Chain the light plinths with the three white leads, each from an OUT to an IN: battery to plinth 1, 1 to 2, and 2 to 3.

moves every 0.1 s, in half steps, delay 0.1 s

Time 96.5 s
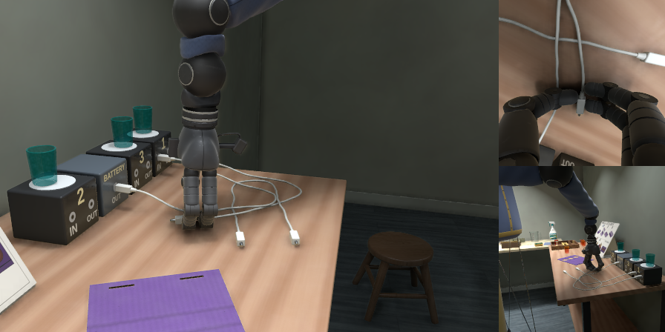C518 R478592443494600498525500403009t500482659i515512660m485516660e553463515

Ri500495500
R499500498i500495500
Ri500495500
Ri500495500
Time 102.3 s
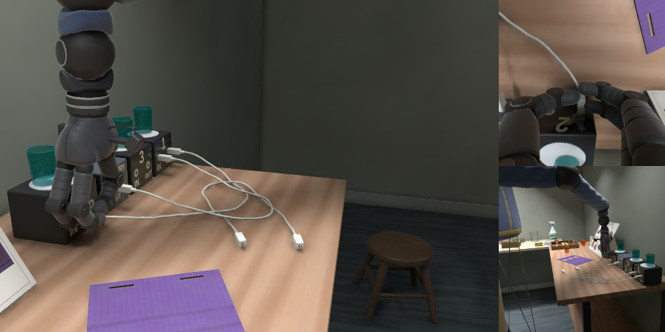C518 R440583421495600501472500404001t500485659i515503660m485514660e529461477

R487498503
hold
hold
R494498502
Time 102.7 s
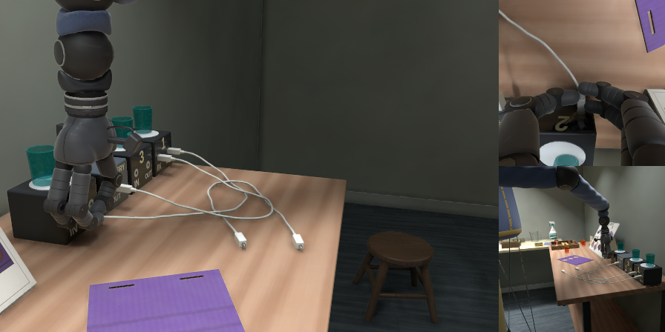C518 R440583421495600501472500404001t500485659i515503660m485514660e529461476

R503498500
R504498499
R507498499502500499500
hold
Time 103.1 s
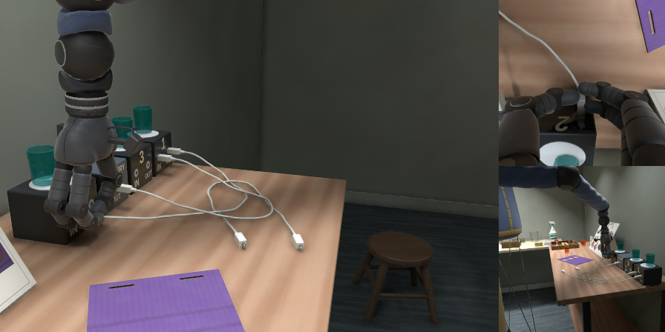C518 R440583421494600502472500404001t500485659i515503660m485514660e529461477

R506498498
hold
hold
R503496500500500500500
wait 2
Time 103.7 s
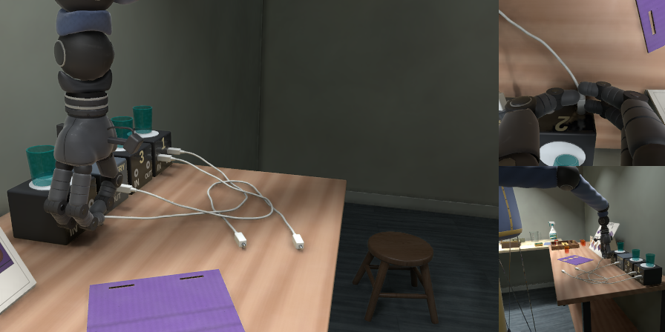C518 R440583421494600502472500404001t500485659i515503660m485514661e529461477

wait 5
Rm500481489
R504496499t500515490i500492493m500487492
R507496499t500503497i500506498m500497497
Rt500495500i500514500m500504499
Rt500494500i500514500m500504500
Rt500494500i500512501m500504500
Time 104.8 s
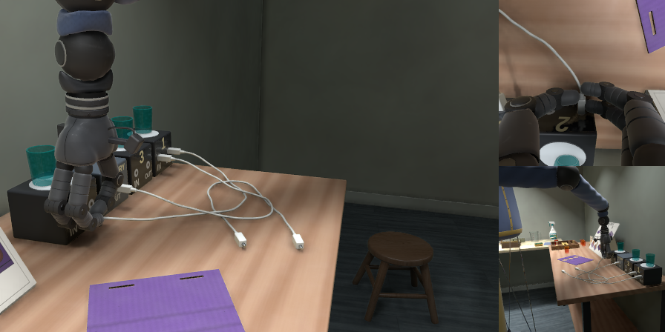C518 R440583421495600502472500404006t500484658i515509659m485516660e529461477

Rt500497500i500505501
R502498499m500501500
Rt500501500i500499500
Rm500499500
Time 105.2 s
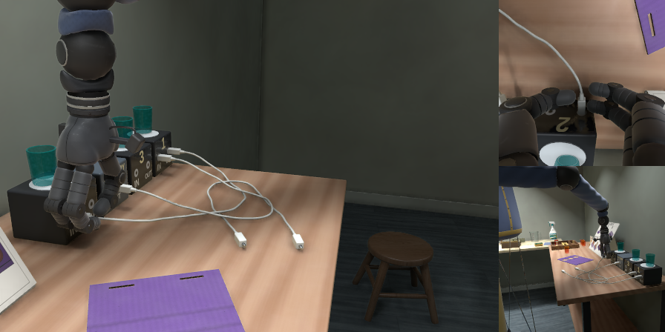C518 R441583421495600502472500404018t500479658i515519660m485519660e529461477

R502494499
R504490499
R506484498
R509474498499498498500
R514464498499496498500t500495500i500505500m500505500
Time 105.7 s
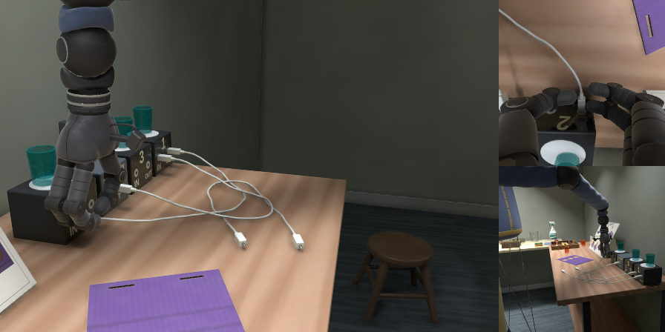C518 R441582421494600502472500404016t500480658i515519660m485518660e530460478

R524460501500488500500
R534458503500480500500i500504500
R542458504500472500500
R546460506500468500500
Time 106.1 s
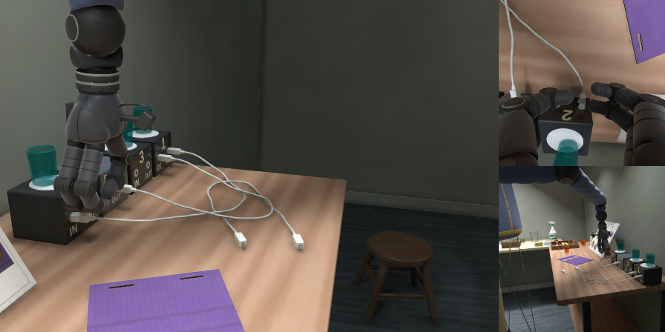C518 R446574421494600501480500402025t500476659i515523660m485523660e532454483

R548462504499464498500
R549464506500464497500
R549464506500464497500e520458530
R549466506499464498500
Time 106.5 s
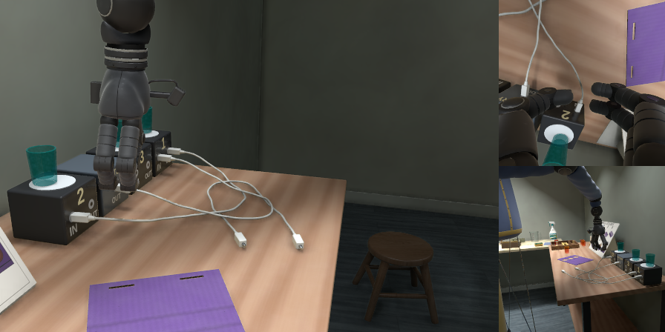C518 R456566422494600500506500400026t500475658i515523660m485523660e537446492

R551472505500464500500
R552480503500464500500
R555490503500464497500
R557496502500464497500
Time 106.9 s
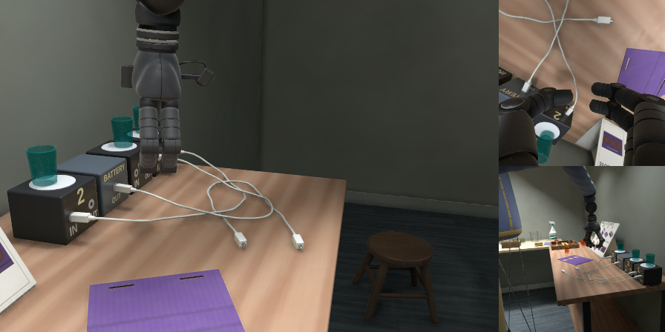C518 R467560424493600498534501406026t500475658i515523660m485523660e542438500

R555498501499464498500
R555496501499464498500
R557496502499464498500
R558498501500466500500
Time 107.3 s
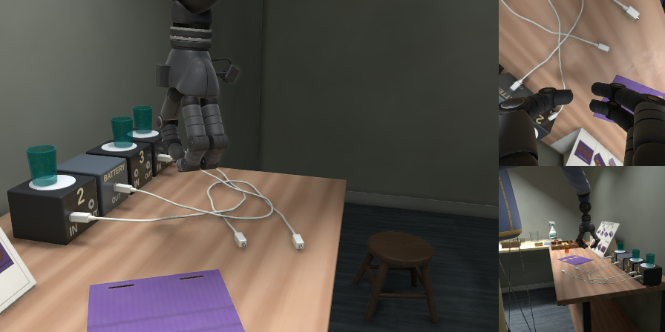C518 R479560424495600496558500419026t500475658i515523660m485523660e547435506

R558500501502466499500e521484525
R557502502500464497500e517482517
R552506500500464497500e518494521
R550514500499464498500e518502521
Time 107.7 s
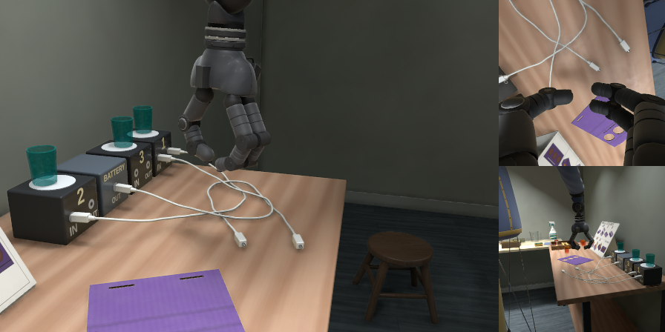C518 R492560425496600495578501437026t500475658i515523660m485523660e551431511

R548520501499464498500
R548526501500464500500
R546530498500464500500
R547532500502464499500
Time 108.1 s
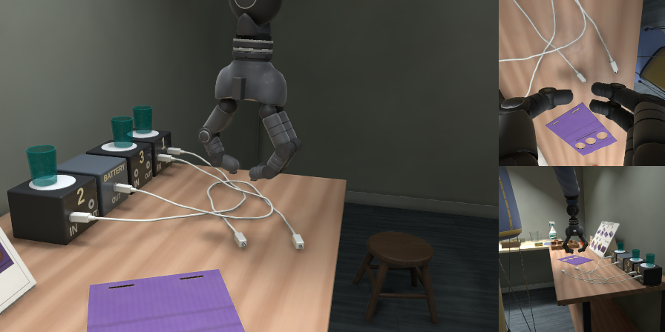C518 R503564426497600494592500461026t500475658i515523660m485523660e555432515

R546532498500464497500
R544532500499464498500
R545532501500464500500
R545530501500466500500
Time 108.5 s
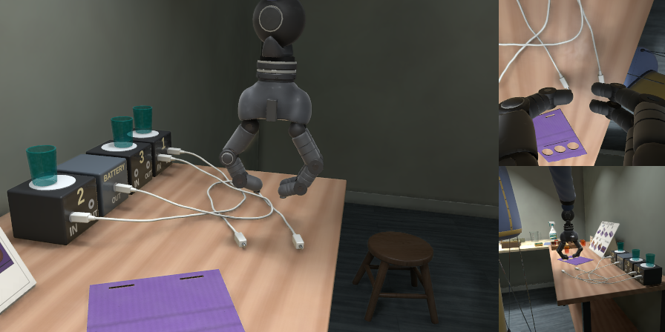C518 R512572426499600493599500488026t500475658i515523660m485523660e556435517

R540528498500470500500e503510503
R533522499500474500500
R523514499502480499500
R514508498502488499500
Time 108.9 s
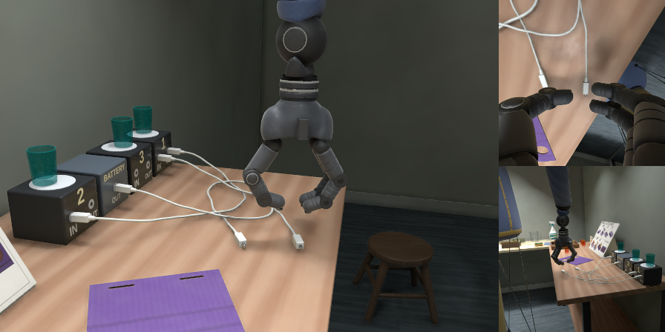C518 R521578427500600493599500511026t500475658i515523660m485523660e557437518

hold
hold
R500498497
hold
hold
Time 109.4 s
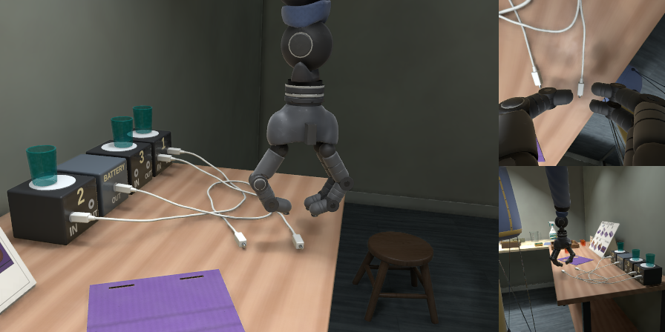C518 R523580427501600494599500517026t500475658i515523660m485523660e556437518

R498500494
hold
hold
hold
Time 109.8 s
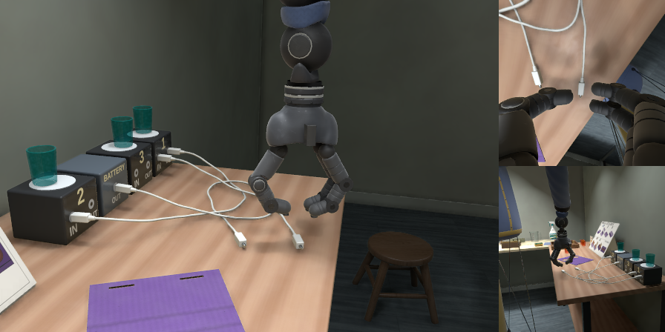C518 R523580427501600494599500517026t500475658i515523660m485523660e556437517

R500506497
R500518497t500503500i500497500m500497500
R500534497t500505499i500497499m500497499
R500544497t500503500i500498500m500497500
R500542497t500505498i500496498m500496498
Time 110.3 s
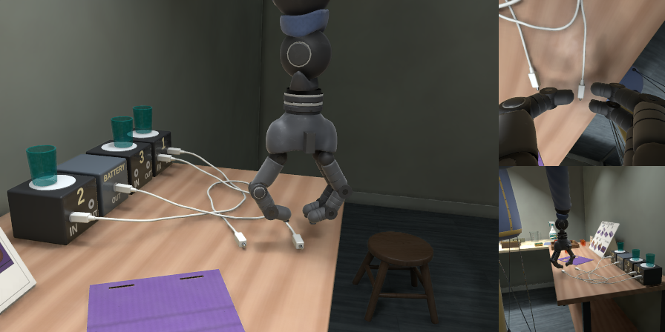C518 R523584427501600494599500517022t500477658i515522660m485522660e555441517

R500534500500502500500t500501500i500497500m500497500
R502522499t500503501i500496501m500496501
R500510497t500502501i500496501m500497501
Rt500503501i500496501m500496501
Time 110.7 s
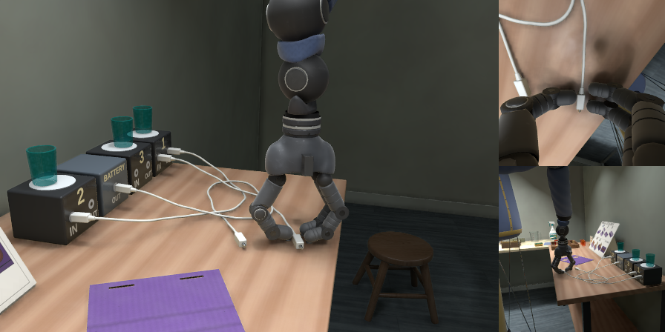C518 R523592427502600493599499516015t500481658i515518660m485518659e555448517

Rt500504500i500495500m500495500
Rt500504500i500495500m500495500
Rt500499500i500495500m500500499
Rt500503498i500497498m500496498
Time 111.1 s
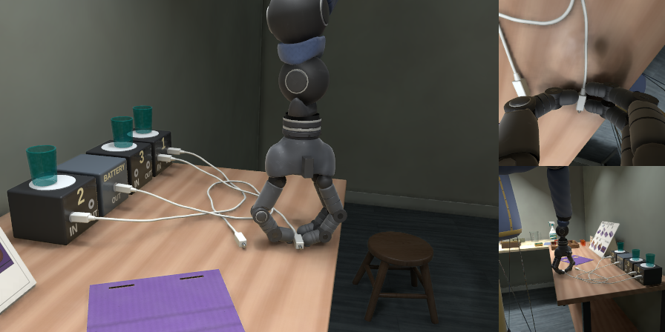C518 R523592426501600493599500516008t500484659i515514660m485515661e555448517

Rt500511493i500491494m500489494
Rt500519488i500485491m500483491
Rt500521487i500484490m500482490
hold
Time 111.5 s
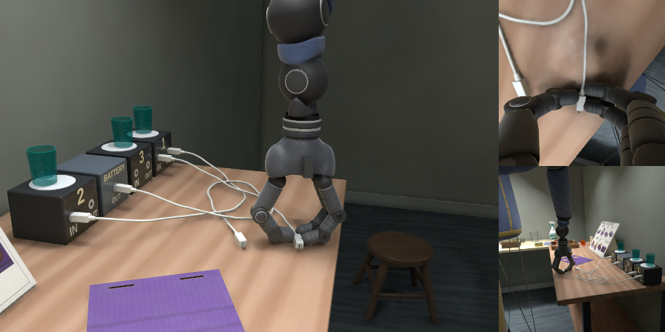C518 R523592427501600493599500516005t500485658i515511659m485513660e555448517

Ri500484491m500482490
hold
R500492497t500520486
R499482498
R496466498500502500500e505474503
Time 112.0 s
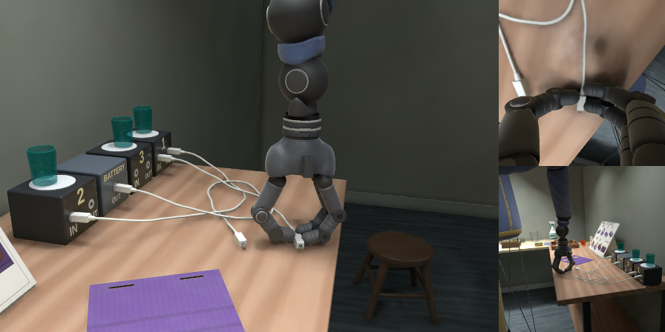C518 R523592426501600493599500516005t500485658i515511659m485514660e555448517

R493454498500504500500e507464505
R486450499500512500500e508464506
R474450501500520500500
R463454502500528500500
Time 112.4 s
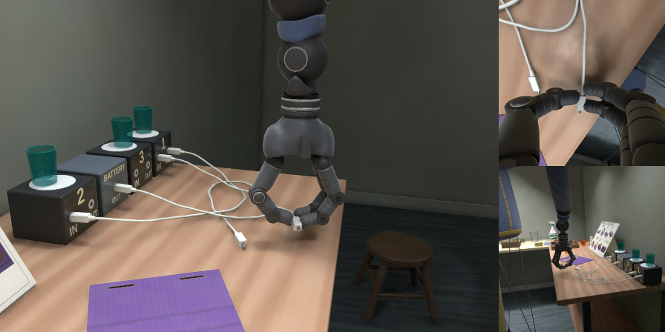C518 R521583427501600493599500511005t500485658i515511659m485514660e556441518

R457458502500534500500
R453462503500536500500
R453464503500536500500
R453462503500536500500
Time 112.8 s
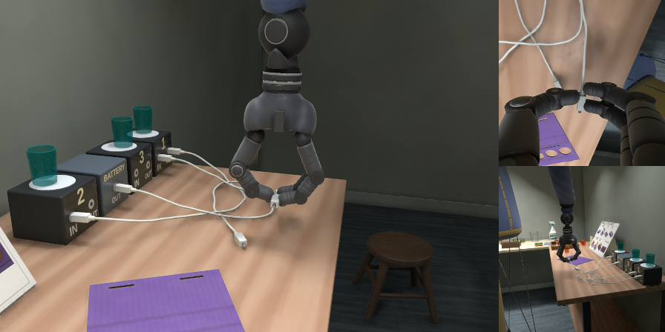C518 R512574428499600493599500487005t500485658i515511659m485514660e557437518

R453462503502538499500
R450462503501538502500e494482490
R452464501501536502500
R453466503501536502500
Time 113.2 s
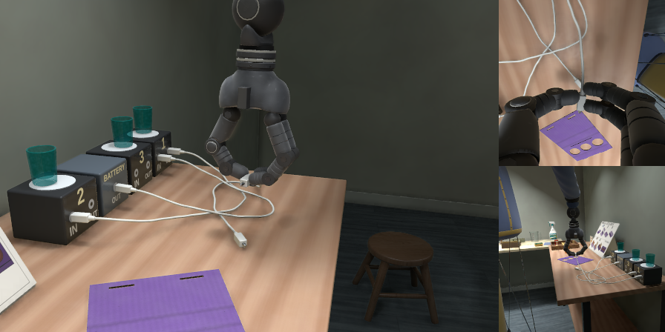C518 R502566429498600494591500460005t500485658i515511659m485514660e556433516

R450474503500536500500
R449482501500536500500
R447488502501538502500
R446494501501538502500
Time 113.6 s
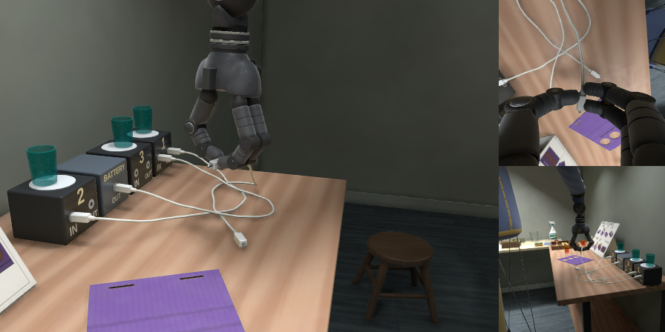C518 R491561430496600495577499436005t500485658i515511659m485514660e554432514

R445498499501536502500
R445498499501536502500
R446500501500538500500
R449506501500538500500e477516472
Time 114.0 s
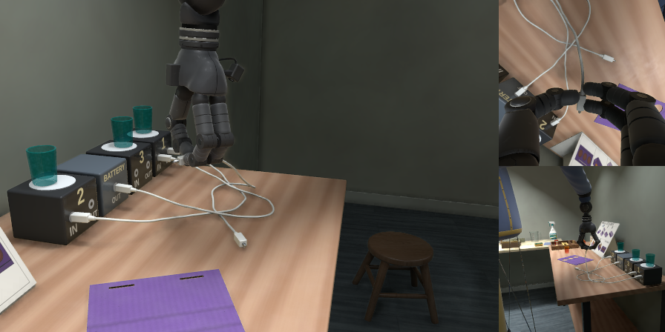C518 R478560431495600496556500417005t500485658i515511659m485514660e550436510

R450512503501536502500e477520472
R452520501501536502500
R454528502501538502500
R454530502501538502500
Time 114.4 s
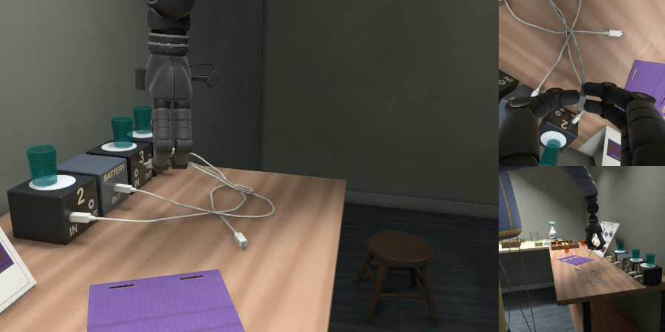C518 R467563432495600498530499405004t500485658i515511659m485514660e545440504

R456532500501536502500
R456532503501536502500
R457532502501536502500
R463534502501532502500
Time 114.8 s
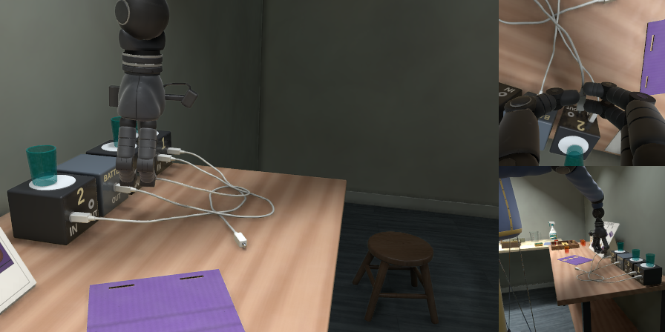C518 R457571432495600499502500400004t500485658i515511659m485514660e540449498

R469536500501526502500
R479536500501516502500
R487532500501508502500e492524484
R494522500e494516490
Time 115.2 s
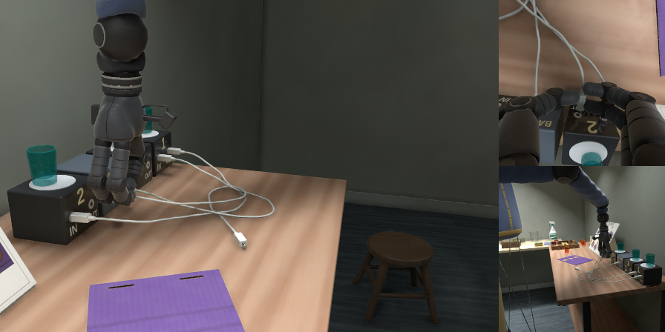C518 R450579433495600501482500402004t500485658i515511659m485514660e537457492

R499512498e500510497
R503506500
hold
R502498499
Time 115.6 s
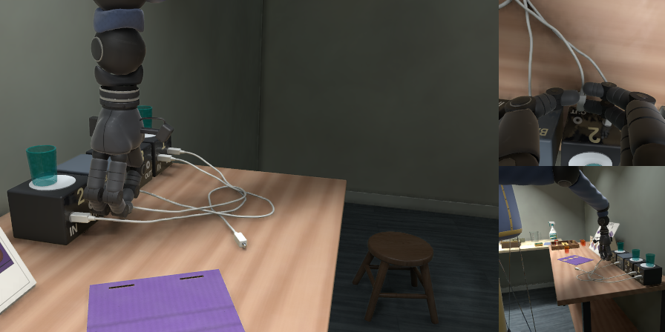C518 R449583433495600501481500402004t500485658i515511659m485514660e536459491

hold
R502498499500502500500
hold
R498498501500500500500
R493498501500498500500
